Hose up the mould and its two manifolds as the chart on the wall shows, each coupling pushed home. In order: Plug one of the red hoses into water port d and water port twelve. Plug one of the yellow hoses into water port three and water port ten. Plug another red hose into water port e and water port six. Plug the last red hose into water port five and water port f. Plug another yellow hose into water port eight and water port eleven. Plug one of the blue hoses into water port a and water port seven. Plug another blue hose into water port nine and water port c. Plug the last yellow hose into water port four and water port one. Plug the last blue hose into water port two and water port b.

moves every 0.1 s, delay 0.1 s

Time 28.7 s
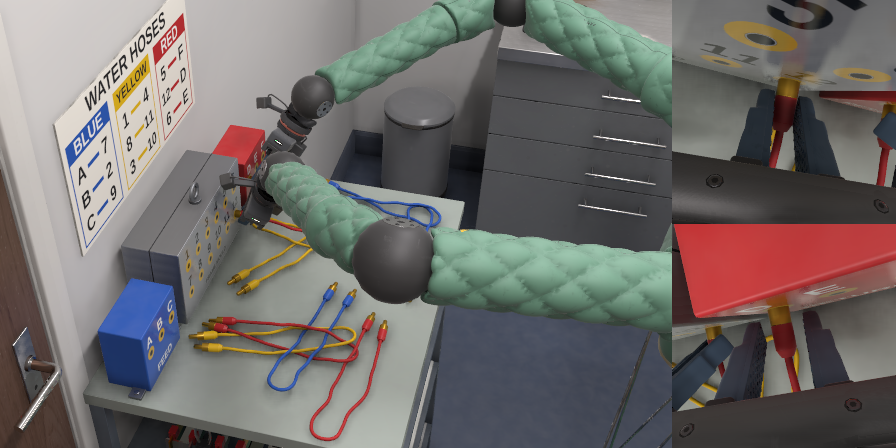C539 R463790644446582480524538590030e603717713 L458796622460580544524463590027e527706488

R502496499 L503496498
R504494499 L504494496
R507489500 L505490494
R512481502 L509482490500499500500
R518473503499500500503e509493506 L512475485499498500500
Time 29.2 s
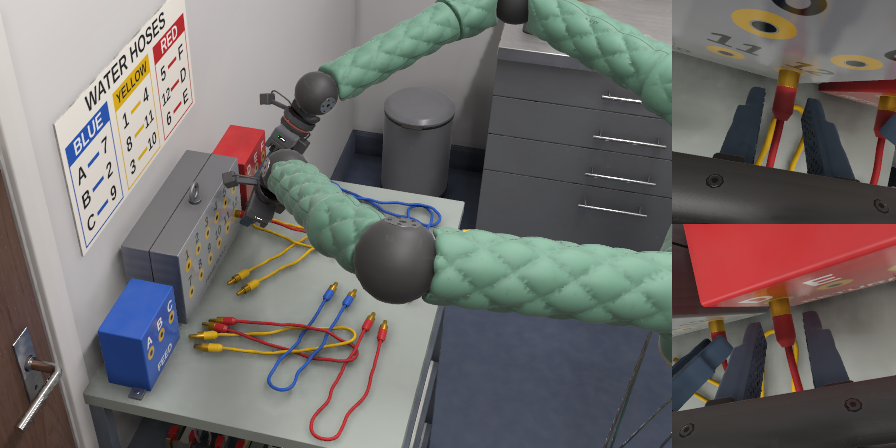C539 R465786644446582480524537590030e605716714 L460793620460580544524463590030e528704486

R526464500499498499500e514490509 L514469479498494500500
R532456498499496498509e518489511 L515467472497489500504
R539456491497494497500e519490511 L514472467495482499500
R544457486496492496508e520491511 L512479462492476498504
R550462482496490495500e520495511 L511490459491472497500
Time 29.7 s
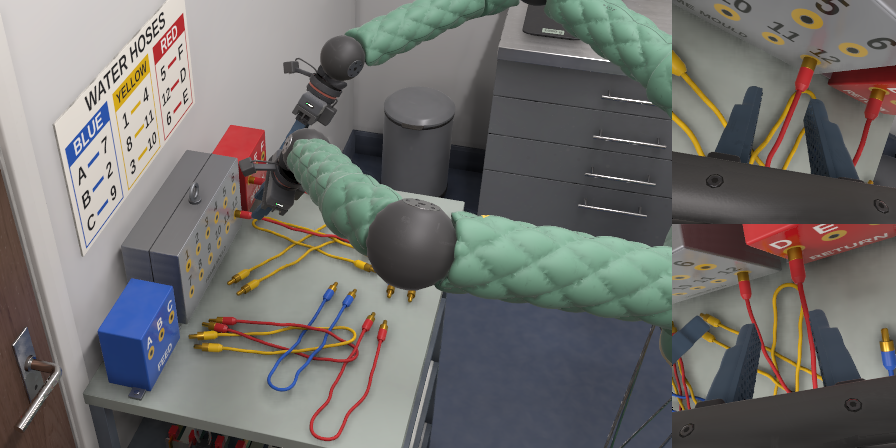C539 R482767643450582474519540590046e616709721 L467778607452583530504468595037e531690477

R555467479495488494508e521497511 L511502458491470497500
R560470476495487493500 L510515459492471496500
R561472476495487493509 L508523464493475496503
R563473476495487492500e521501510 L504528470494480496500
R563473476495487492508e519499508 L500527479496486497500
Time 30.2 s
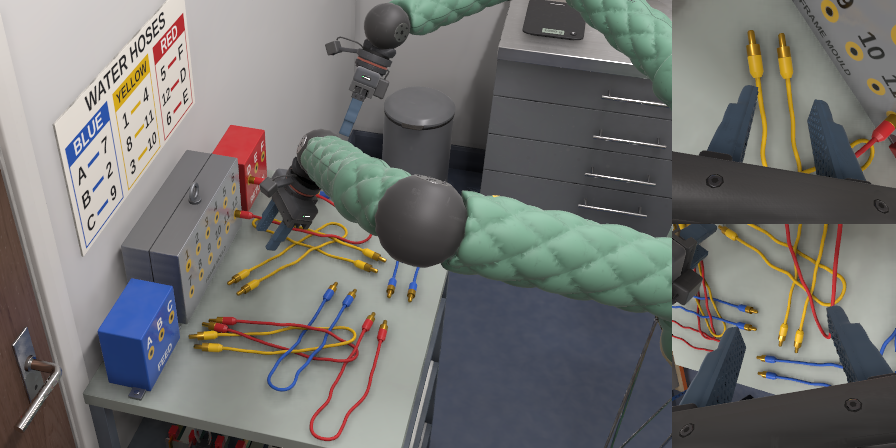C539 R512750632466584458504546589064e631706729 L471784587452587493456483588040e534682479

R563473476496486492500e516501507 L498519488498493499500
R563474476496486492506e514501506 L497512493
R556475479496488493500e511499504 L498504497
R549479482497489494500e508500503
R536484487498492496500e504500501
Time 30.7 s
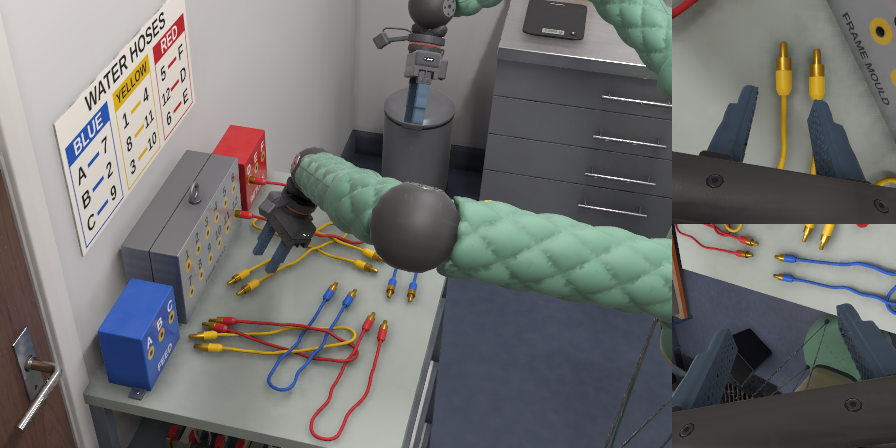C539 R541738622486584447492552585078e643704733 L470792582455588486448486584040e532687481

R522490491499495497500
R510495494499497498500
R503498497499498499503
L501499499
hold
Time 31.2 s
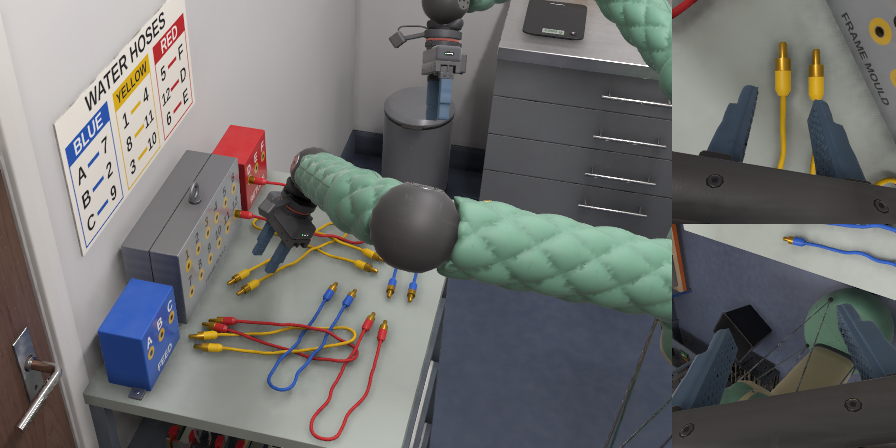C539 R551734618494583444486555583078e646704734 L470792582455588486448486584040e532687481

R502498498
hold
hold
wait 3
R501498497
R501498496
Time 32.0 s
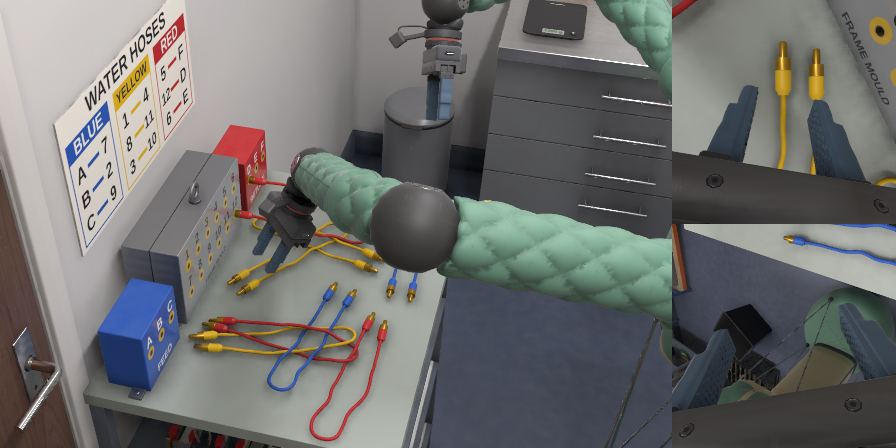C539 R551734618494583444486555583081e646704734 L470792582454588487448486584040e532687481

hold
hold
hold
L498502500497494498494
L494507501494488496488
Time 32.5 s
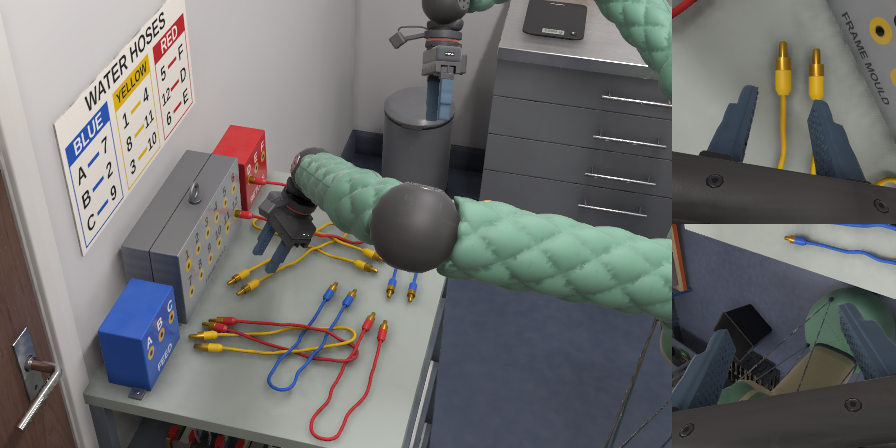C539 R551734617494583444486555583081e645704734 L470792582455588486447487584040e532687481

L491516501492486494500
L490522498493487494500
L491524494496491497500
L492519492e496520515
L495512492
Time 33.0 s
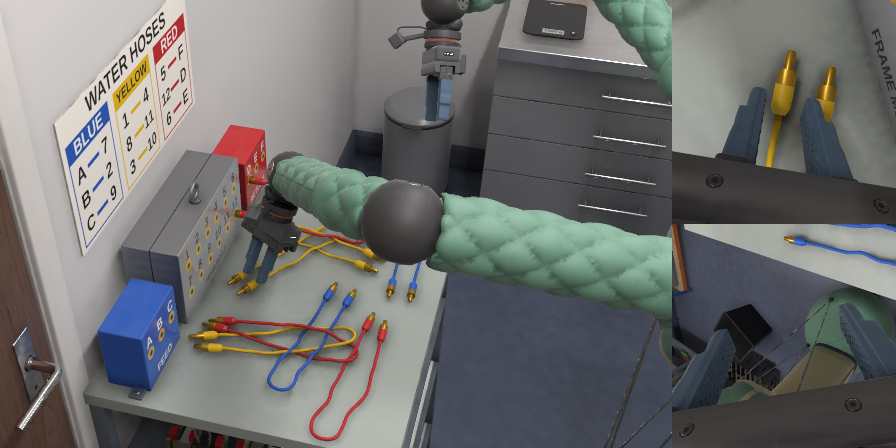C539 R551734618494583444487555583081e645704734 L464803582467589468430500572028e530696495

R502498498 L498507495
L500503497500500500500
L500500499
hold
L501499499500500500472
